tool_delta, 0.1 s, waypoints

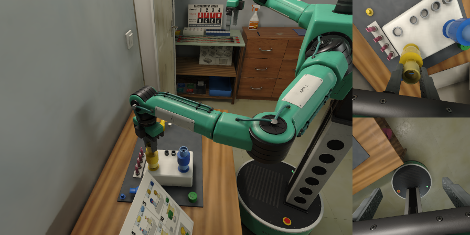R 280 288 1133, 0 100 0, 48 0 88, 110. L -108 560 544, 0 100 0, 71 0 -70, 29. Base. Camera 764, -1 62 79, 100 2 0

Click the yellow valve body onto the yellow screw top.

R501500500500500500500 L500500511501501501493 B500500499
